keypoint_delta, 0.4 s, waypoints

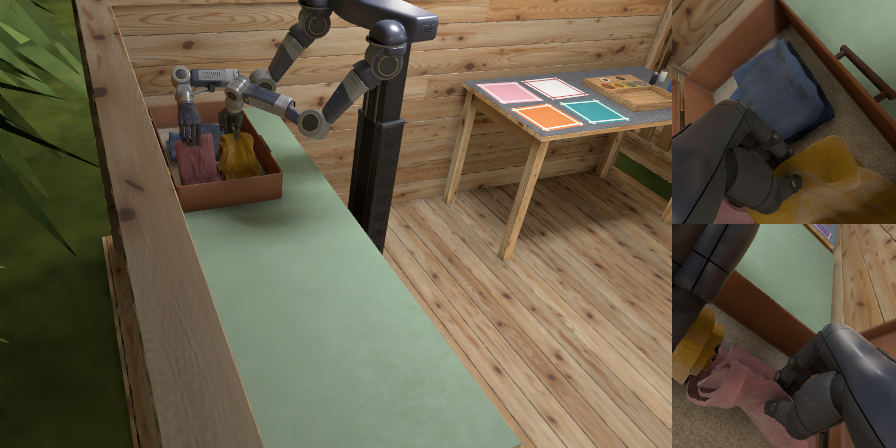R -422 1003 1872, 5 99 -11, 39 -12 -91, 4, tips 16 27 124, 21 47 125, 4 47 125, -13 47 122, -28 49 110. L -290 996 1943, 4 100 -9, 38 -10 -92, 3, tips 15 -29 124, 21 -47 125, 4 -48 126, -13 -47 122, -28 -86 110. Base. Camera 1165, 5 58 82, 100 -9 0

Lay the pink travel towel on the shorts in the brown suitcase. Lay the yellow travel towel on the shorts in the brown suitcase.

R483547543506498482502497490t505545477i496476486m501487492r500500500l500500500 L482548540503499496506500487t505457477i496525485m501514492r500499500l500499500 B500500500
